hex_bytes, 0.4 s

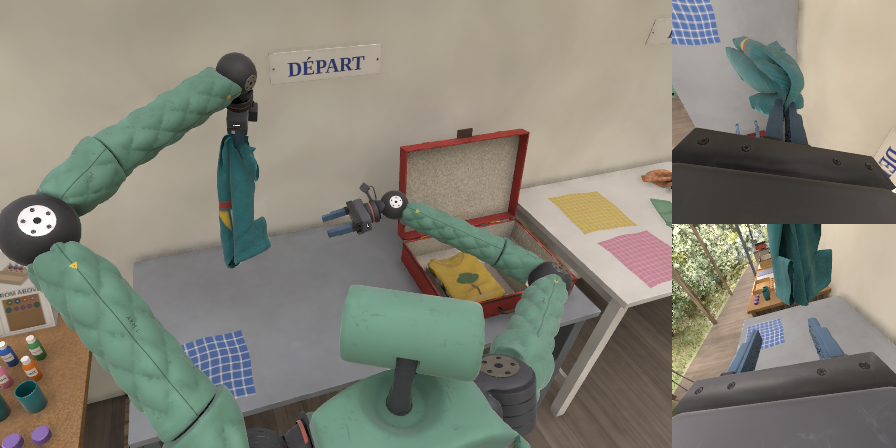R -9 858 1079, -95 21 -24, -25 0 97, 65. L -238 560 1062, -12 93 35, -4 -36 93, 5. Base. Camera 1192, 1 62 78, 100 -1 0

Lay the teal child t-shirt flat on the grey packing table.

80E91FB569AF7A779B67C7FF801800800800800F8F800800800
